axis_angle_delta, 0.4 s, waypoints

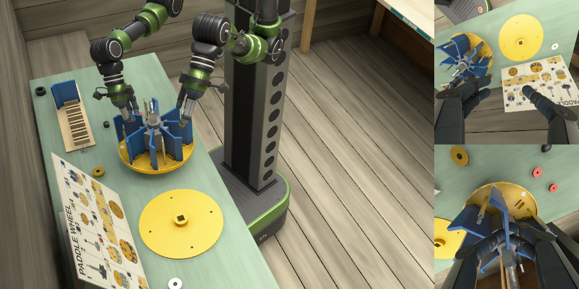R 448 14 189, -26 5 -96, -62 -78 13, 1, tips 0 -9 144, 12 9 146, -12 9 146. L 445 301 391, 26 -23 -94, 64 77 0, 52, tips 0 35 145, 12 -34 146, -12 -34 147. Base. Camera 978 1082 1230, -45 -54 -71, -77 64 -1

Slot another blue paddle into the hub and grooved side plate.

right position: -0.1 0.1 -2.8; rotation: 0.23 -0.91 -0.34 0.2; gripper: 0.0; thumb: 0.0 2.0 -1.0; index: 0.0 -1.8 -0.9; middle: 0.0 -1.6 -0.8
left gripper: 5.2; thumb: 0.0 0.0 0.0; index: 0.0 0.0 0.0; middle: 0.0 0.0 0.0
base: 0.0 0.0 0.0
